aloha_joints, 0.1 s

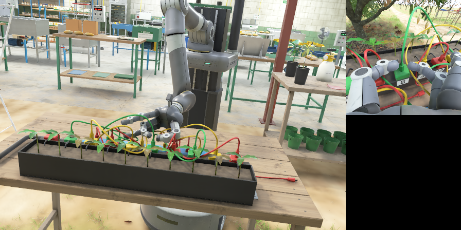R joints 3 67 18 106 32 -80 95, 781 111 134, 96 0 -28, 0 -100 0, 20, tips 0 -23 159, 30 118 162, 0 20 159, -30 117 163. Torso joints 876. Base. Camera 1640 535 572, -87 -36 -34, -41 91 9
[0.045, 1.164, 0.310, 1.857, 0.563, -1.400, 1.658, 0.13, 0.000, -0.023, 0.159, 0.030, 0.118, 0.162, 0.000, 0.020, 0.159, -0.030, 0.117, 0.163, 0.876, 0.000, 0.000, 0.000]

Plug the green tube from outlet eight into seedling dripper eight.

[0.065, 1.102, 0.331, 1.976, 0.603, -1.459, 1.678, 0.18, 0.000, -0.028, 0.158, 0.030, 0.124, 0.157, 0.000, 0.023, 0.160, -0.030, 0.124, 0.157, 0.876, 0.000, 0.000, 0.000]
